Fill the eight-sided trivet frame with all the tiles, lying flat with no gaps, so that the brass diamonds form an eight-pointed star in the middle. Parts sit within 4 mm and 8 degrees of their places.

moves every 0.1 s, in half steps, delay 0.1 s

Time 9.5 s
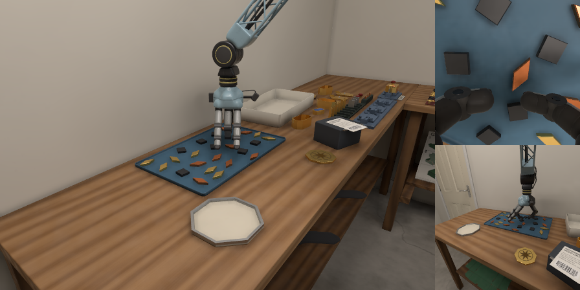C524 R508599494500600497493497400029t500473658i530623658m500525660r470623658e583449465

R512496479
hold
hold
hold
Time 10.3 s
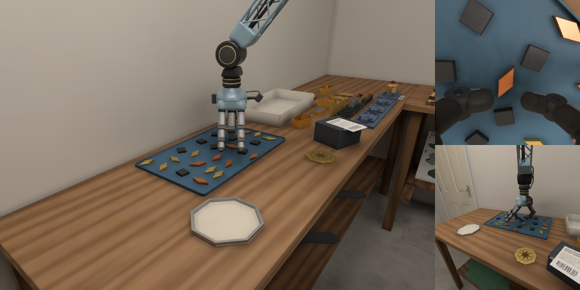C524 R510600491500600497494497400029t500473658i530623658m500525660r470623658e583445463

R500530500
R502518499
R500512497
hold
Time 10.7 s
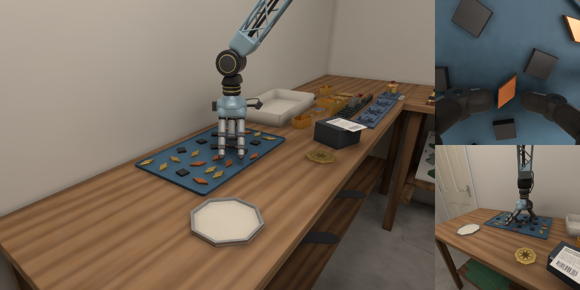C524 R510606491500600497494497400029t500473658i530623658m500525660r470623658e581450464

hold
hold
R500500500
R500502500
R500504500
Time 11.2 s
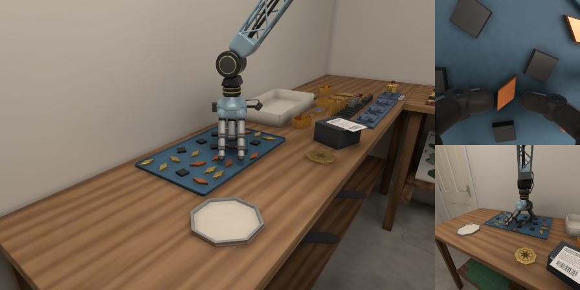C524 R510606491500600497494497400029t500473658i530623658m500525660r470623658e581450464

R500506500
R500506500
R500504500
R500504500
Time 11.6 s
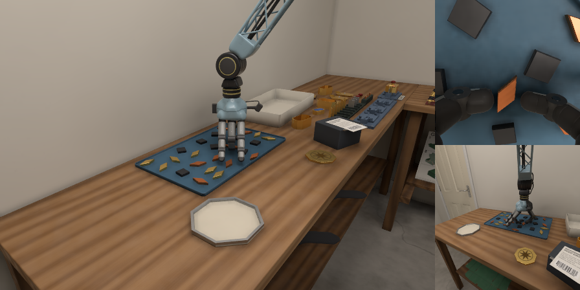C524 R510607491500600496494496400029t500473658i530623658m500525660r470623658e581451465

R500504500
R500506500
R500506500t500501500
R500500500
